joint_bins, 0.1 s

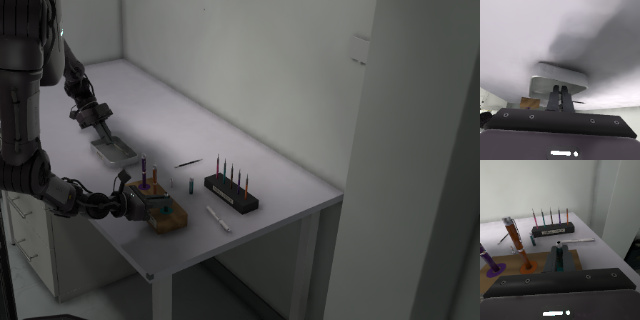R joints -5 8 -69 59 51 16 -151, 374 30 75, 92 33 -21, 34 -94 0, 9. L joints -21 63 -38 57 -11 47 -158, 237 484 33, 45 -53 -71, 76 65 0, 4. Torso joints 900. Base. Camera 204 -1386 998, 22 85 -48, 97 -22 6

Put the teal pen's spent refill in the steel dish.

128 128 128 128 128 128 128 0 128 128 128 128 128 128 128 40 128 128 128 128
